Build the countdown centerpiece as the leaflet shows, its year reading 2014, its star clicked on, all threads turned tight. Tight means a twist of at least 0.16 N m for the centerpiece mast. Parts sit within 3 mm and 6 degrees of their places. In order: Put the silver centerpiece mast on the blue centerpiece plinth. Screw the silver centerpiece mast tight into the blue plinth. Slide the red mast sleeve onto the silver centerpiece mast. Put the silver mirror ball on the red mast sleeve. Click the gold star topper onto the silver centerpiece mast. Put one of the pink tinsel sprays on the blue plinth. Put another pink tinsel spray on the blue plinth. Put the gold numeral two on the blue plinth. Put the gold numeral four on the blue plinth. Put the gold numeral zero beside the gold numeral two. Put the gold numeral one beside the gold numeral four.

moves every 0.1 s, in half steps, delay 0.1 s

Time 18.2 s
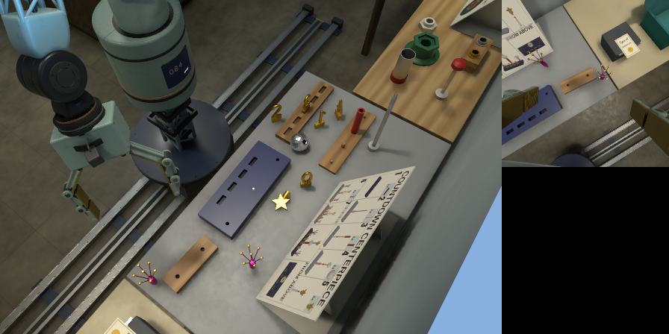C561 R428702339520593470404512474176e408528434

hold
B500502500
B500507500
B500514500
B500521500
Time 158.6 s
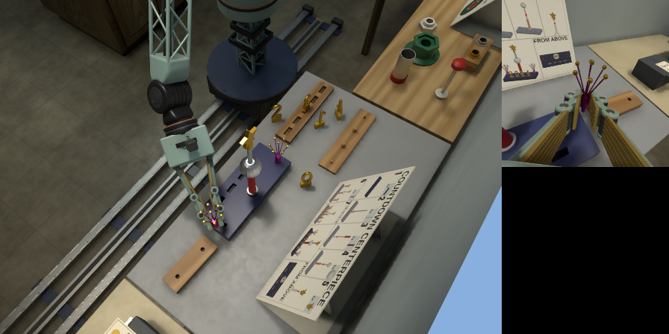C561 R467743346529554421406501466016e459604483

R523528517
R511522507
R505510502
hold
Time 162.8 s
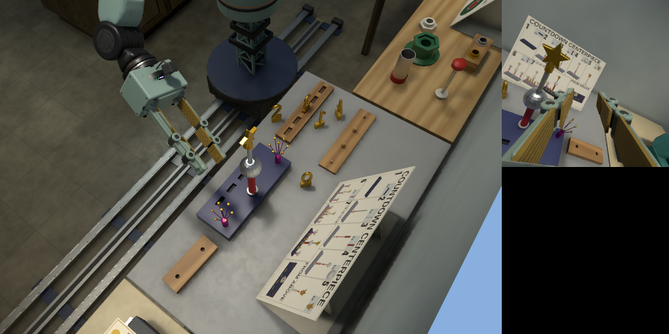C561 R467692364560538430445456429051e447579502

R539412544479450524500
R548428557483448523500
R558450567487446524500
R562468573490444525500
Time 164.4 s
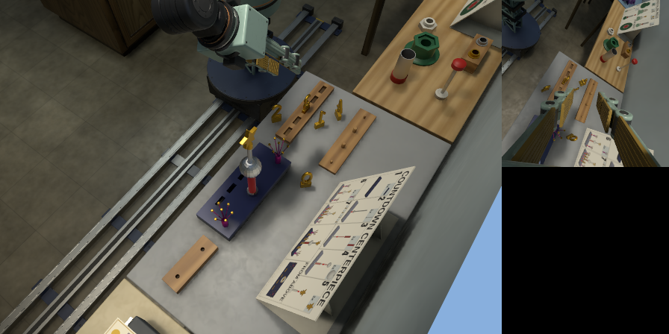C561 R513683419551579535586459469051e479571501

R516606522521450529500
R506612511519452529500
R501616504519456529500
R499616503521460529500
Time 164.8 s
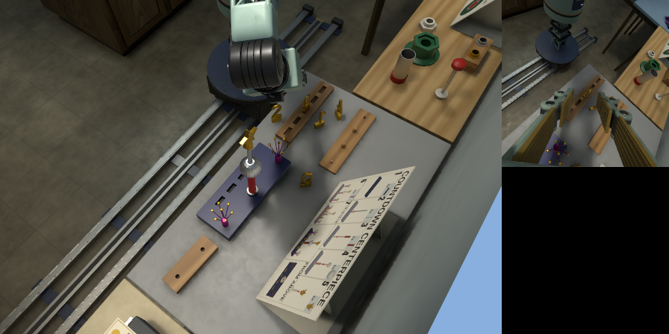C561 R516705423519579558598479497051e495591486

R499616503520464527500
R498614505518466526500
R496598512516472522500
R495584515513478519500
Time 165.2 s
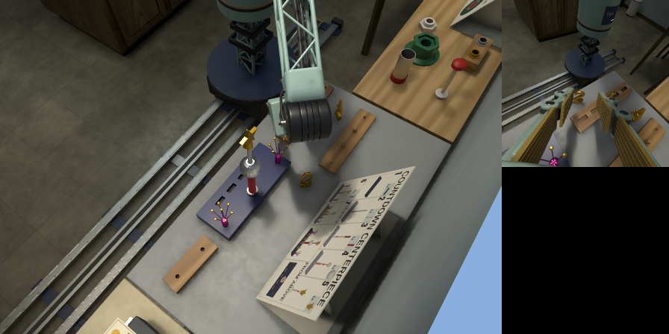C561 R516728424490571570598494520051e510619474

R493562517508488512500
R496540518
R496520512
hold
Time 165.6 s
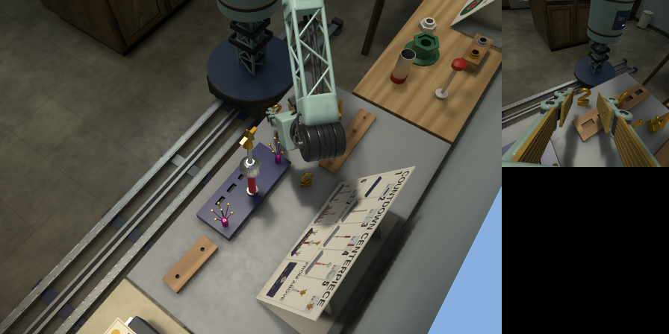C561 R514740428480565573596500526051e516632471

hold
hold
R496514514
R492526526
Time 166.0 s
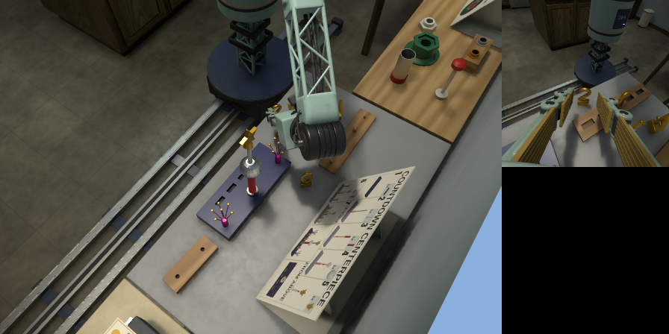C561 R514741429480566572596500527051e516630471

R490530531
R491526529
R492520524
R495514517
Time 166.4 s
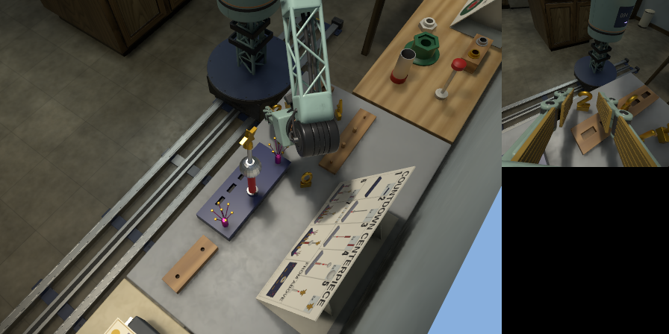C561 R512747435480566573596500527051e515628472

R496508508
R499504503
hold
hold
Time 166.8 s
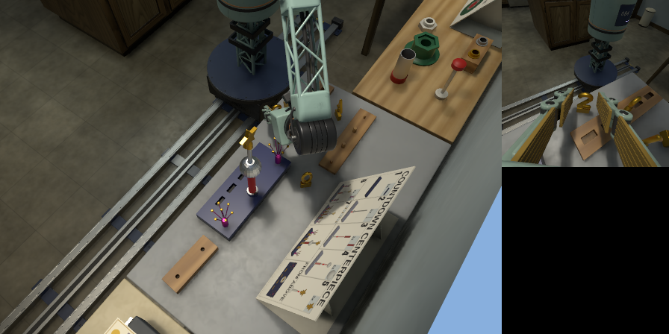C561 R512749437480566572596500527051e515626472

R500500500498500501477
hold
hold
hold
hold
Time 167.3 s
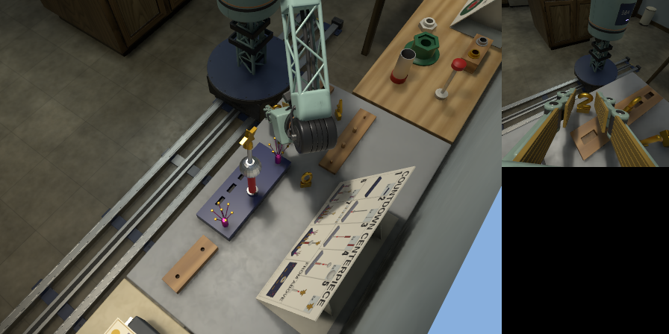C561 R512749437480567572596500527035e515625473

hold
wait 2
R502474499
R503450497497502499500
R507440491483506493500
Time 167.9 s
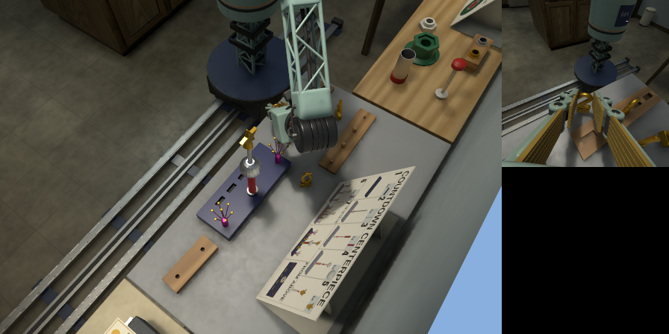C561 R512745437480567572596500526031e515625473

R509446488471512489500
R509446488466516487500
R510448486461518486500
R512448485459520487500
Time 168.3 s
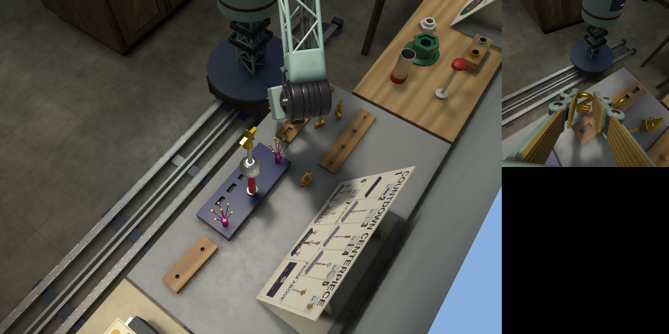C561 R514734434490580559598499518031e511603481

R514446485457522488500
R515444482455526488500
R514442480455528486500
R516440479455532486500
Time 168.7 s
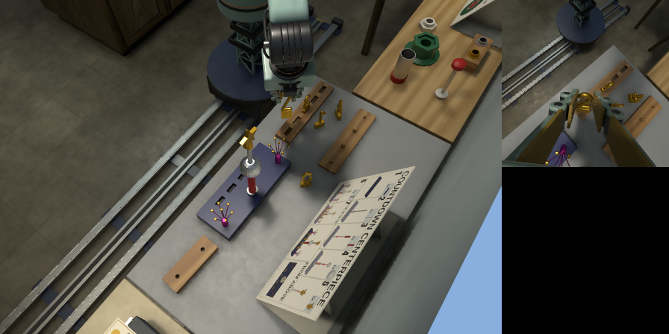C561 R517723431505595532600494502031e505576496

R517438477455534486500
R517434477455538488500
R515432476457540488500
R516430473461542486500
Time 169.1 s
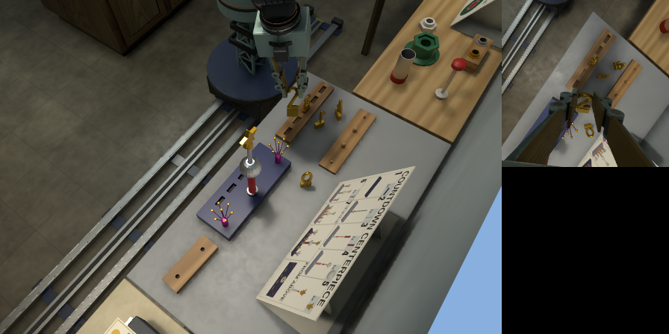C561 R521708425518598493595480477030e500549522

R514430467466544487500
R510430462469546485500
R505432454474546482500
R495436444479548478500
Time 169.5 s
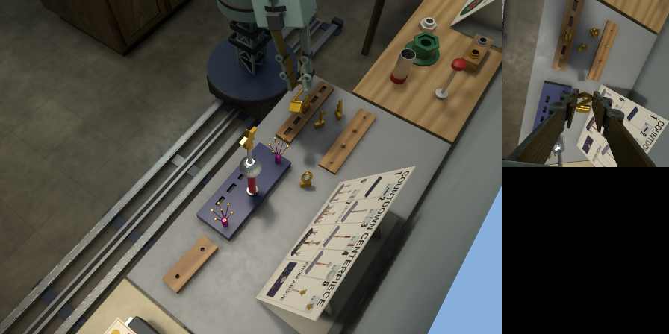C561 R523695419521592467583465455030e500539533

R485448435486548473500
R473468431494548470500
R463490431501546466500
R456512437506544464500
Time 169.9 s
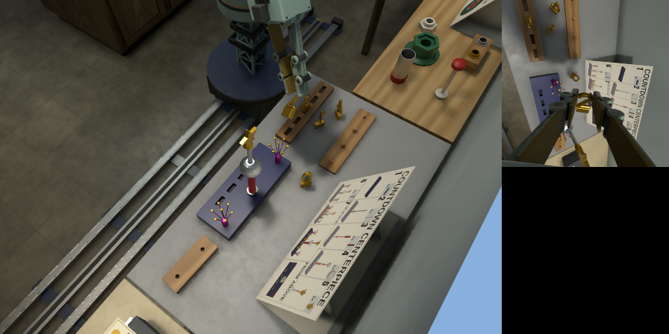C561 R518685404524585453548448430030e495539534

R453528447508540463500
R454544461512538462500
R455554476515536459500
R459560487519534457500
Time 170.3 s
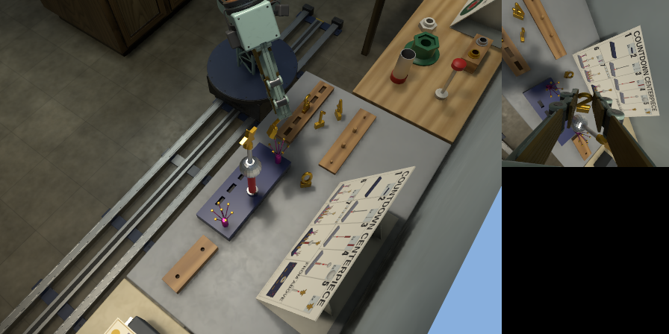C561 R509692395532583453515447417030e489545526

R462564494521532457500
R465570502521530457500
R464572506521530457500
R463576509521532457500
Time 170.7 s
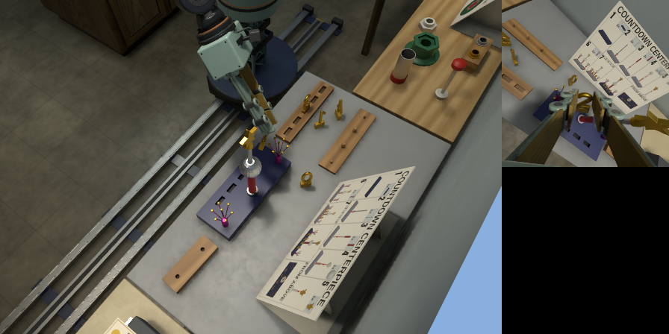C561 R501706395546578456479462410030e477555515

R464580511521534458500
R464588513522534460500
R464590513521532465500
R469586509518526472500
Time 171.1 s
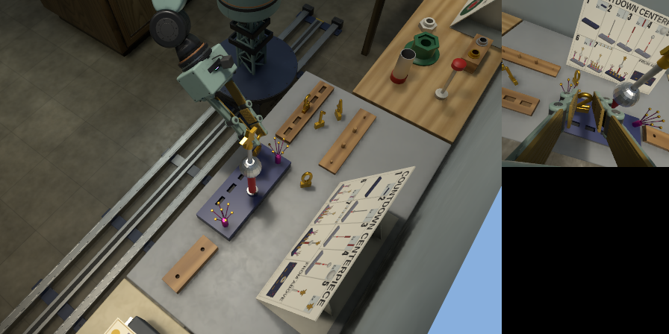C561 R493724397557570456449488415030e464569505

R477572508511518483500
R489554504506510494500
R495534504502504499500
R499516503
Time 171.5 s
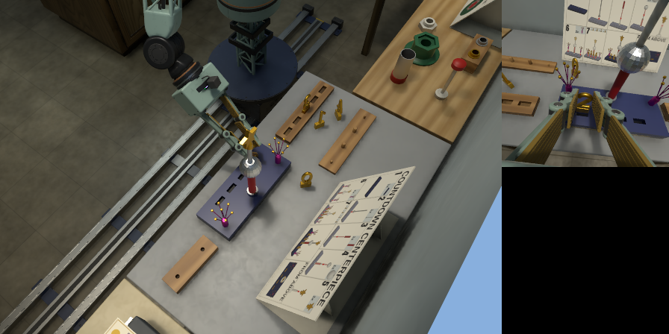C561 R489738398560566454439501421030e456582497

R500506500
hold
R500500500
hold
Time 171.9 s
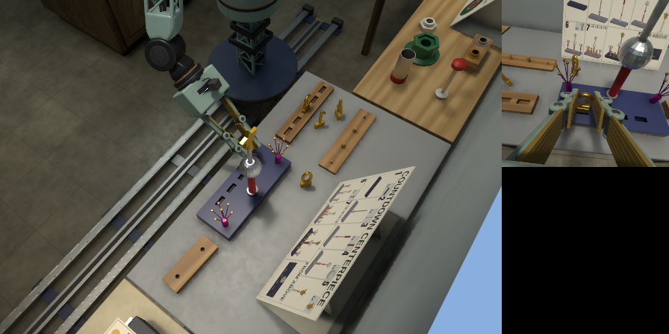C561 R488739398559566454438501421030e456583496

hold
R500502500
R500504500499500503500
R500508500
R501510502499500503500
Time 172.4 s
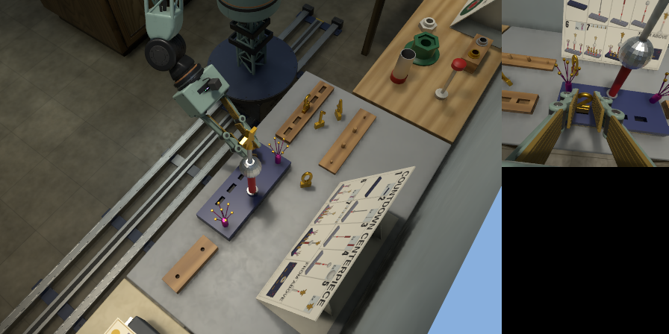C561 R488740398559566454439500421030e456583496

R500512500
R500512500
R500512500
R500512500
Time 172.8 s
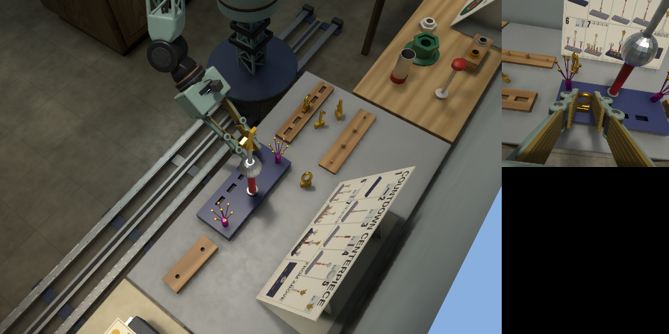C561 R489742398558567454439499421030e456584496

R500512500
R500508500
hold
R498500501
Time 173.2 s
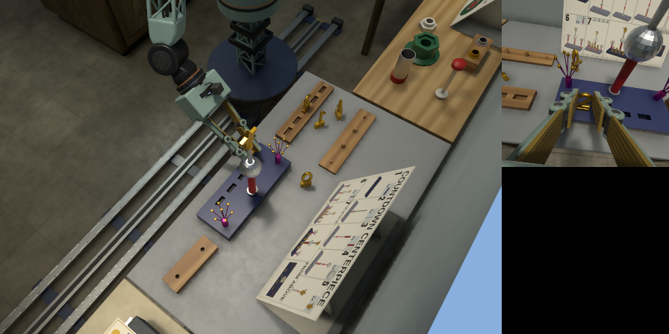C561 R489744398558567454439499421030e456586494

hold
hold
R500500500500500500510
R500500500500500500507
hold
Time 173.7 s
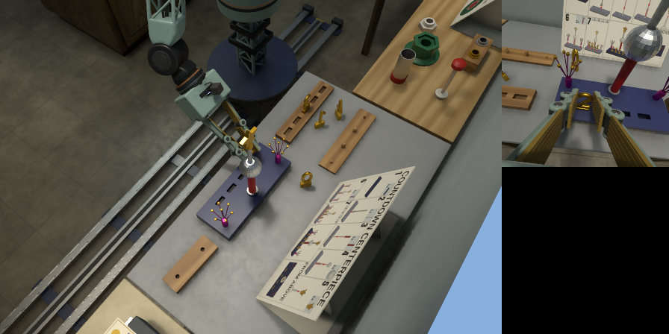C561 R488744398558567454439499421035e456586495

hold
hold
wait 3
R485484512500500500514
R471464527
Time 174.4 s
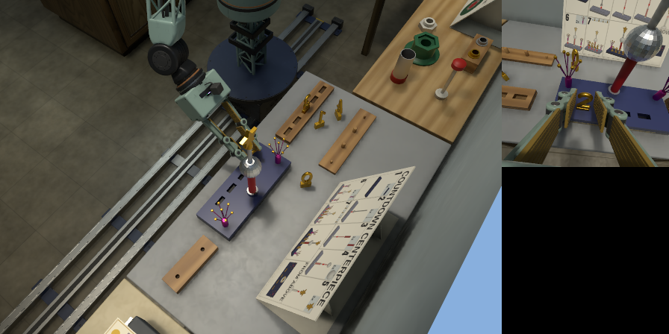C561 R488745398558567454439499421038e456586495

R462446548500494500500
R464442566502484499500
R474444581501466497500
R486448592501450497500
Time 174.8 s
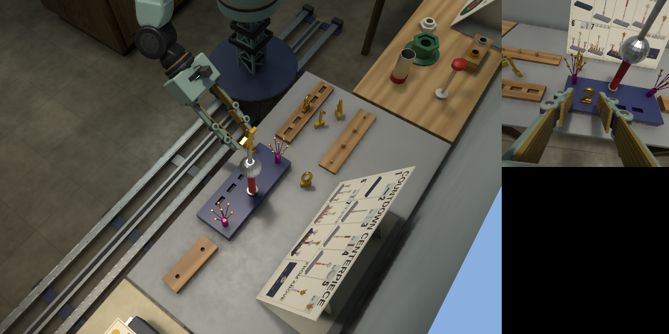C561 R481735408560567456442498419052e451577503

R495458593503442497500
R499460594503440497500
R504464588505438496500
R512468583505436496500
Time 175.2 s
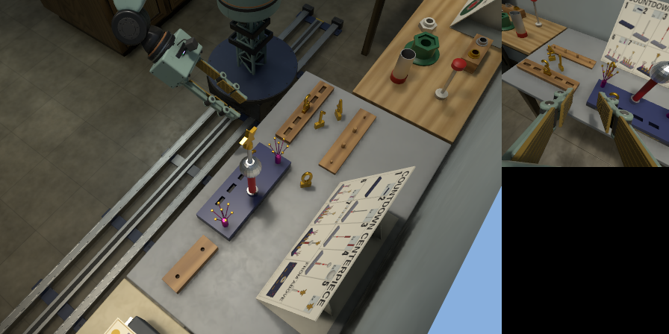C561 R479724427572566479475497403052e445572509

R521474577505436496500
R529476575505438496500
R539480567505438496500
R546484562505438496500
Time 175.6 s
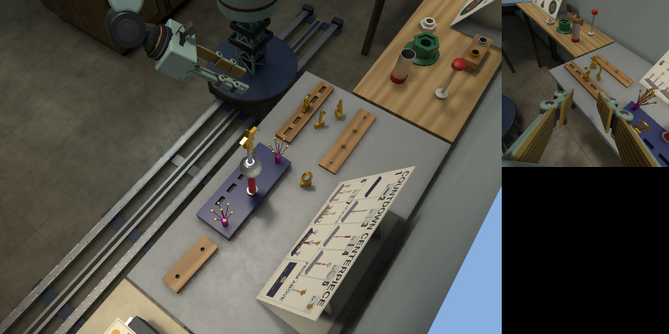C561 R483718444575566511517497402052e448573507

R554488555508438497500
R556490550508438497500
R560494542506438498500
R560498538506440498500
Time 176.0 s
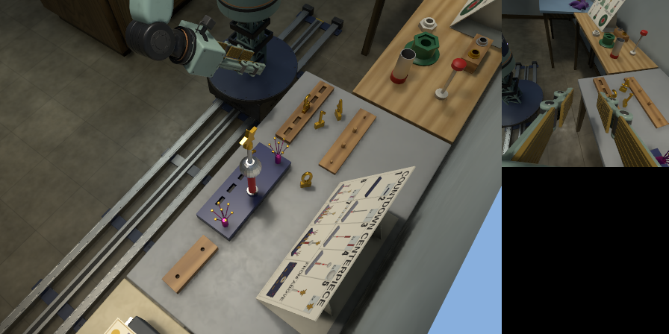C561 R493714456563564543557498418052e461576500

R563498535506440498500
R564500530506440498500
R566500530506440500500
R567502527504440501500
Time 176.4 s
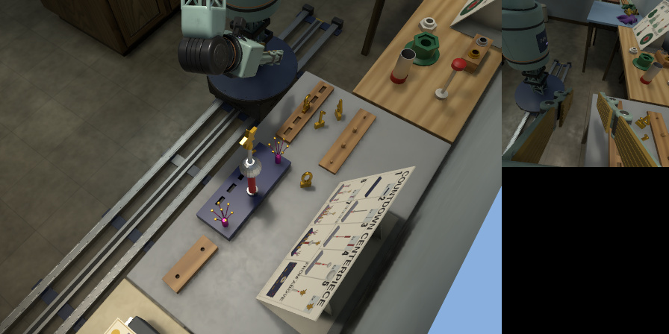C561 R506714464540563566586499449052e480580494

R566502525504440501500
R564500524504440501500
R564502524504442501500
R566502525503442501500
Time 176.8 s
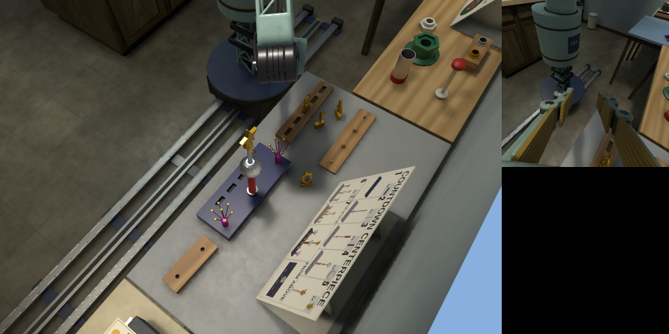C561 R522714470504561579600499496052e512584491

R565506521503442501500
R567508516503442501500
R567512510503442503500
R570514507503444503500
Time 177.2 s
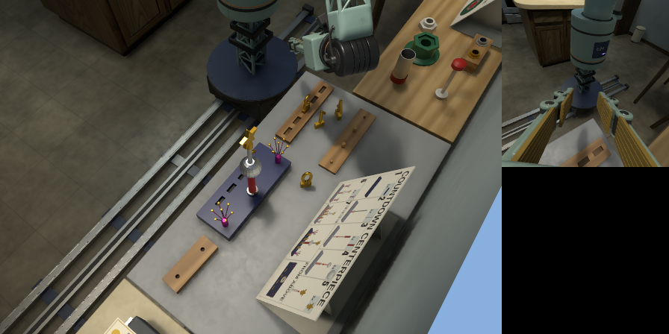C561 R534715474474560576595499533052e531586495

R570518499501444502500
R568524493501442502500
R567530485501442502500
R565534475501442502500
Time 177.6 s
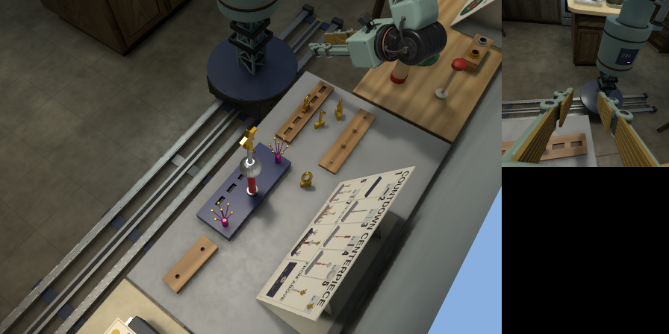C561 R549718474445558560573499568052e556590501

R560538466499442503500
R558546460498442501500
R553550453498442501500
R551552446496440501500
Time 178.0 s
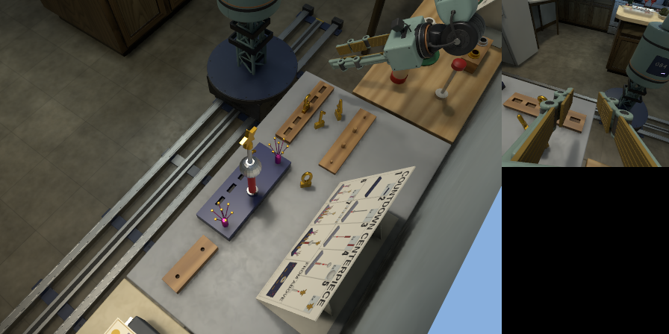C561 R562727467424556533539499592052e577597509

R552558437496440501500
R551560435496442499500
R540560439497450499500
R527554450497458499500
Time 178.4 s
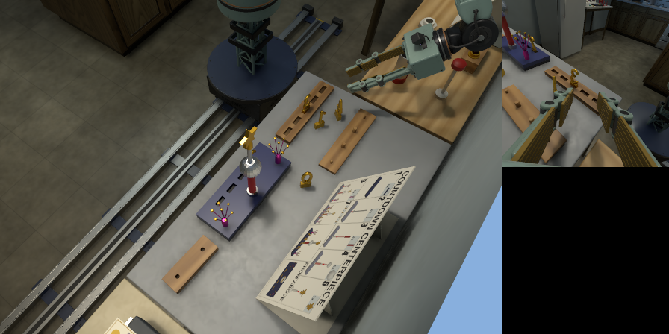C561 R573739454416555500499499600052e591606515

R506546462497474497500
R492532477
R490518489497496497500
hold
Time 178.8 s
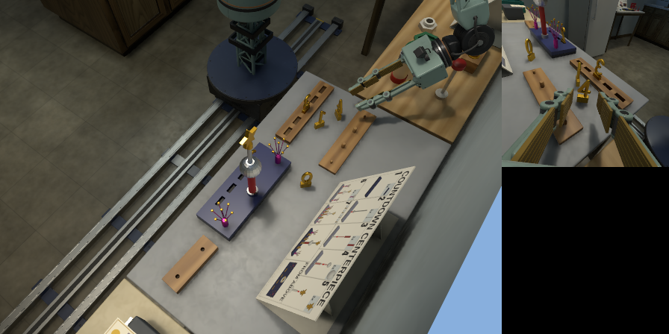C561 R576748446418554484480499598052e595611515

hold
R499498498
hold
hold
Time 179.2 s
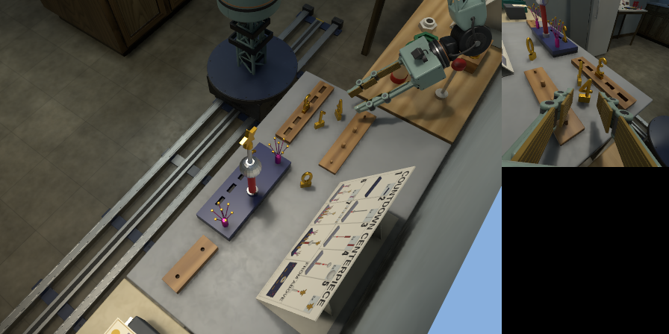C561 R576749446418555482479500598052e595611515

R482510498
R466520493499500498500
R459526491
R463524492
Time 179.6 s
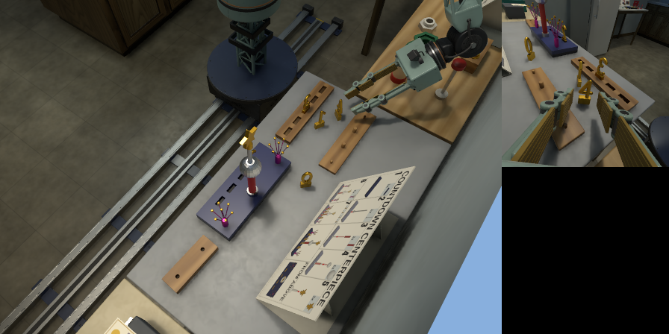C561 R571752444418555482479500598052e592611513

R472520493
R479514495
R489506498
R496502499
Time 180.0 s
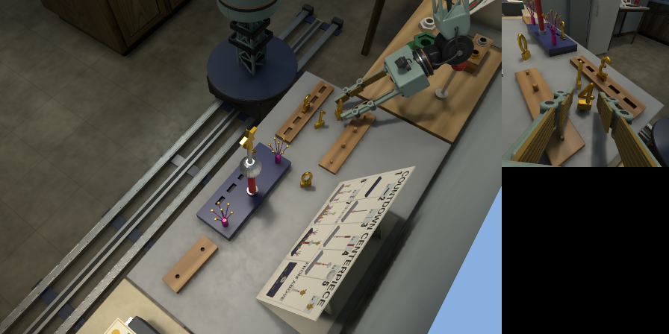C561 R566755443419555482479500598052e591613511

hold
hold
R500500500500500500477
hold
hold
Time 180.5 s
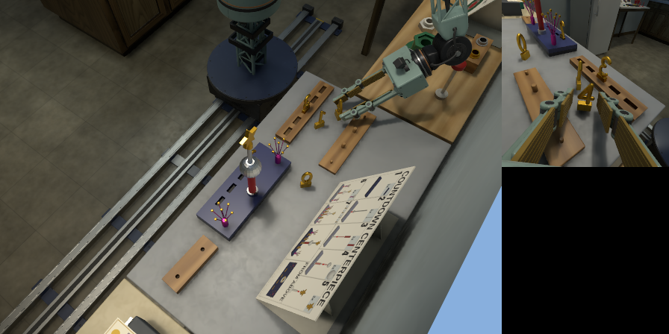C561 R565756443419555482479500598045e590612511

hold
hold
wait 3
R496474501
R488448502499504496500
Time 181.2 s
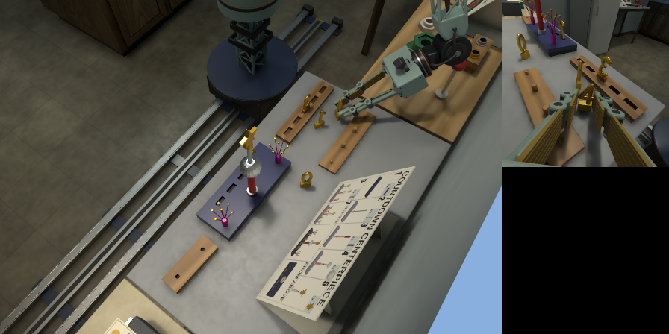C561 R565755443419555482479500598031e590612511

R469428509493520486500
R453424512488538477500
R443424514486548473500
R441434514488552472500
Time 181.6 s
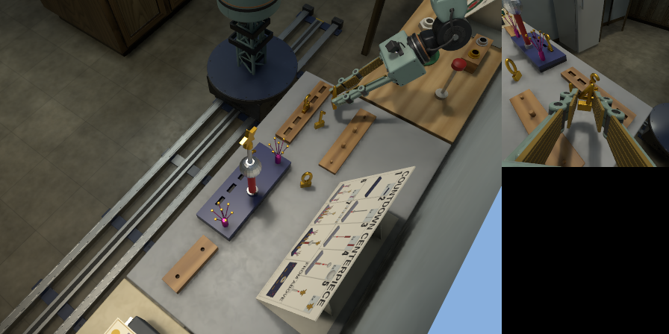C561 R558740445423563492497509600031e581597512

R443444512489554474500
R441450508489554476500
R441458502489554476500
R441466495490554478500
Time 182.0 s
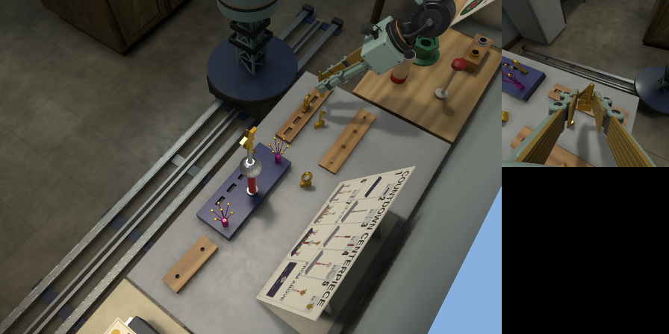C561 R545728447437577511536516592031e561580511

R443472488490556478500
R443478484490556478500
R444480480490554478500
R447484476491554480500
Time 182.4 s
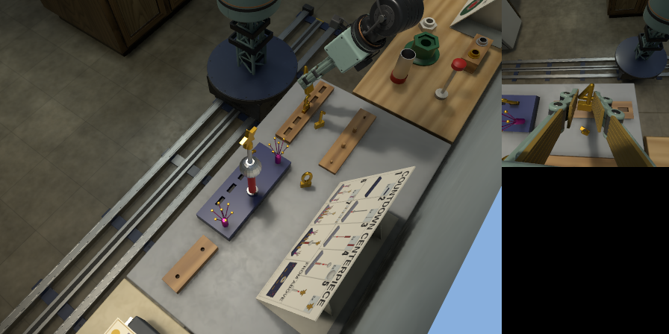C561 R533722445458587525571515569031e541572508

R446490474491554480500
R447492470491554480500
R449492469493554481500
R450496467493556481500
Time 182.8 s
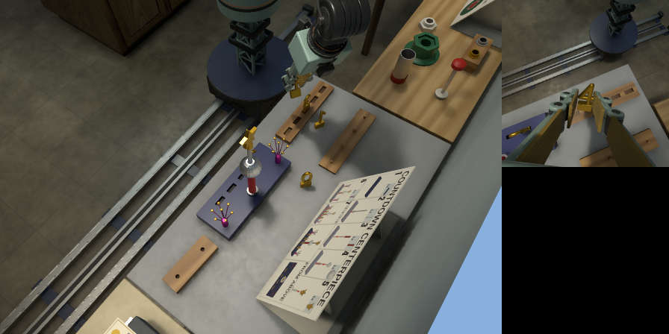C561 R522720439482593531594507534031e521569505

R450500467493556481500
R450498467493554481500
R453500464495554480500
R452500462497554480500
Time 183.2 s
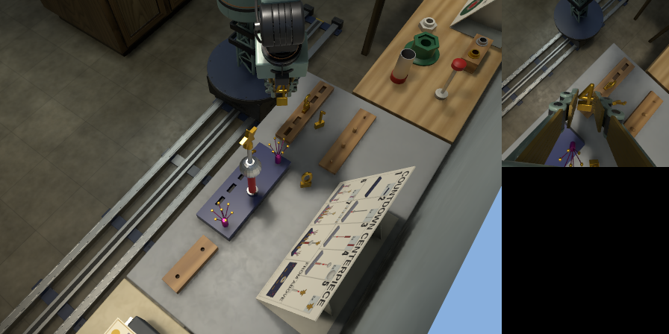C561 R512720432507595530600495494031e503569502

R451500462497554480500
R449500465498556482500
R449500465500556481500
R451502462499554479500
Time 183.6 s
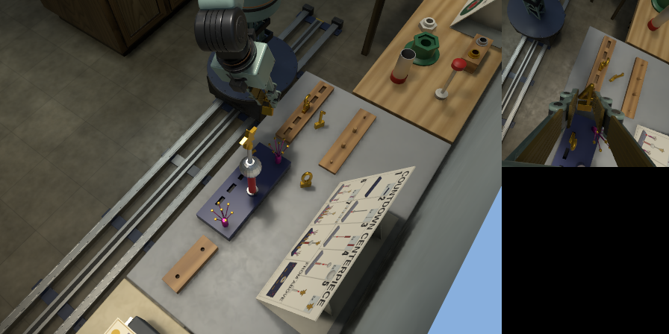C561 R501719424530593521587482454031e485570500

R451502462501554478500
R449502465502554480500
R448502461503556480500
R447502459503554480500
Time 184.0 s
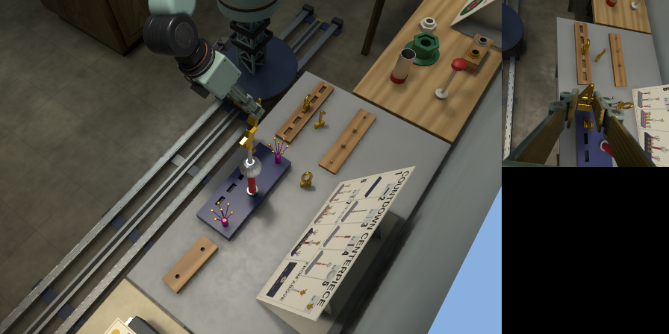C561 R490720416549587507559473424031e470573501

R449504457503554478500
R450506456505554477500
R448510450505554477500
R449514446506554476500
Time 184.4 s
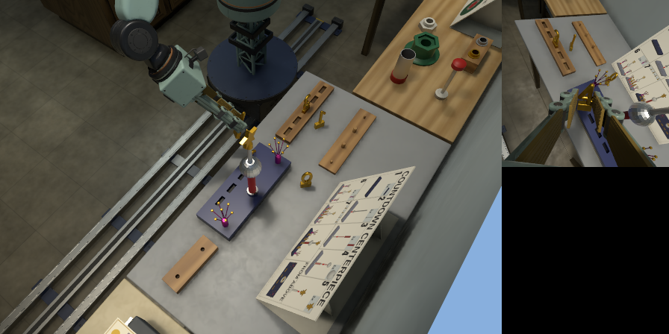C561 R479720406561579489520472406031e456577501

R451518441506554475500
R454522436506552475500
R461534427506552475500
R471544419507552472500
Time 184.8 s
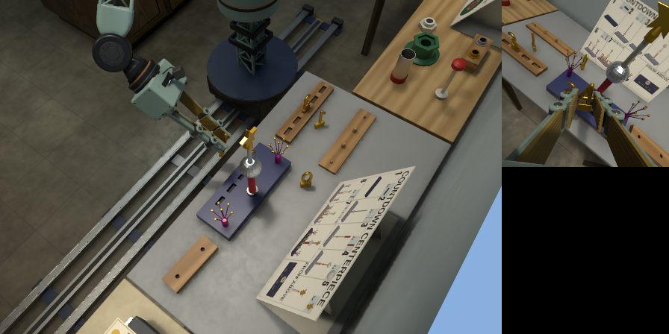C561 R469724392566568470479478405031e445584499

R482558413507550472500
R491566414507546472500
R498568429506538476500
R500564447504530482500
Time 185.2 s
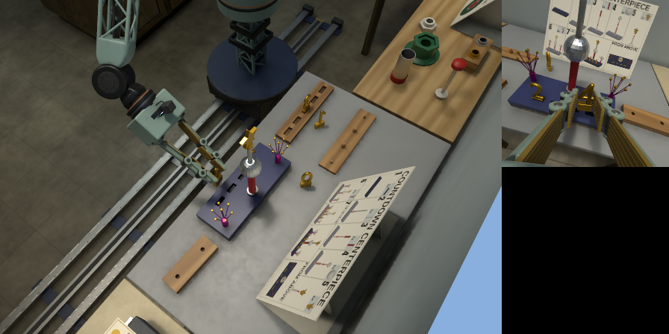C561 R465738373566558452444496417031e439604490

R499552468
R501542485497508499500
R502522495
R504510499
